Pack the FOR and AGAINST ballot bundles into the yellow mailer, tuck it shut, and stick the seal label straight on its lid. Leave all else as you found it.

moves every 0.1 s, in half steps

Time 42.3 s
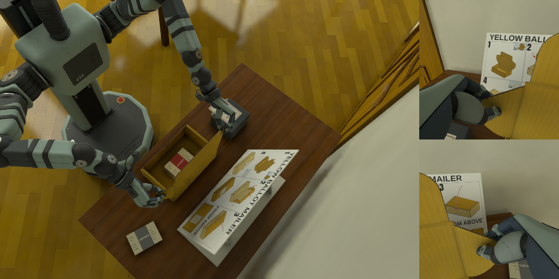C567 R475751306572567518524500403000t512532605i518543605m503545606r489547604e367711327 L526751365493567426400501510000t512468604i517457605m503454605r489452603e473687459

R495500521503536501500 L477500502501464502500
R496500523502536499500 L477500500501464502500
R497500527500536500500e559488524 L473498497498464501500
R502500532500530500500 L468498495498470501500
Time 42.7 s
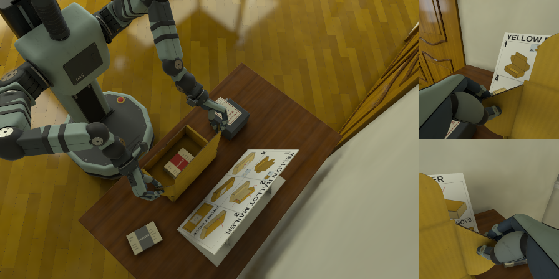C567 R474751310574567498497500400000t512532605i518543605m504545606r489546603e376707331 L522751366513567427402501483000t512467604i518457605m504454605r489453603e466683450

R505500535500522500500 L467498491498480501500
R507500536501512502500t502511496i499495498r500497499 L467500487501488502500
R511502534e533486524 L469500482501494502500t502491497i499507497
R516502530502502499500e529482525 L471500479
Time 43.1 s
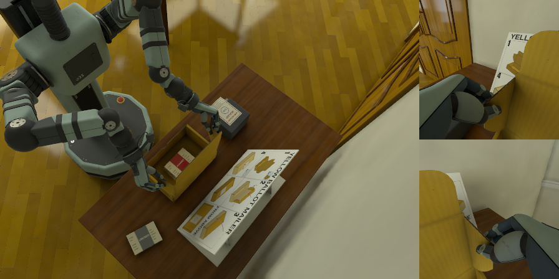C567 R476751317574567489486499401000t514533604i518546606m504543605r490542601e384704336 L515751363522567429404501472000t514466604i517454606m504456604r490458601e460683444

R516502530e526486522 L472500479i500507497
R508508531e517488517 L472508487498502501500
R496516534500496500500t498509497e504488511 L468516500498504501500
R488522535502494499500e498492505 L464520507498506501500t498492497m500502499
